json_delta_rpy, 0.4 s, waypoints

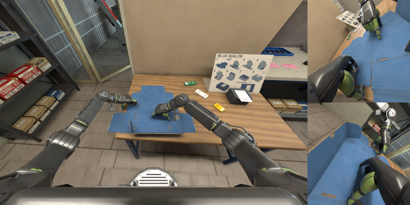R 468 -43 13, 0 1 -100, 18 98 1, 74, tips 15 -15 122, 15 104 124, 6 44 74, -10 40 66, -22 39 60. L 565 171 11, 10 -16 -98, -42 89 -19, 39, tips 13 -9 114, 15 -83 114, 6 -44 74, -10 -40 66, -22 -39 60. Base. Head 0 50. Camera 97 1 623, 64 0 -77, 0 -100 0

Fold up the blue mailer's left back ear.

{"right": {"position": {"x": -2.7, "y": -4.4, "z": -13.2}, "rotation": {"roll": -2.8, "pitch": 0.9, "yaw": 0.0}, "grip": 0.60, "thumb": {"thumb_x": 0.4, "thumb_y": 6.1, "thumb_z": 2.1}, "index": {"index_x": 1.8, "index_y": -12.5, "index_z": 2.8}, "middle": {"middle_x": 0.0, "middle_y": 0.0, "middle_z": 0.1}, "ring": {"ring_x": 0.0, "ring_y": 0.0, "ring_z": 0.1}, "little": {"little_x": 0.4, "little_y": 0.0, "little_z": -0.8}}, "left": {"position": {"x": -0.6, "y": -7.3, "z": 20.4}, "rotation": {"roll": -0.6, "pitch": 0.2, "yaw": 0.0}, "grip": 0.38, "thumb": {"thumb_x": 4.7, "thumb_y": -2.3, "thumb_z": 0.2}, "index": {"index_x": -0.1, "index_y": 0.6, "index_z": -0.5}, "middle": {"middle_x": 0.0, "middle_y": 0.0, "middle_z": 0.8}, "ring": {"ring_x": 0.0, "ring_y": 0.0, "ring_z": 0.6}, "little": {"little_x": 0.3, "little_y": 0.0, "little_z": 0.3}}}
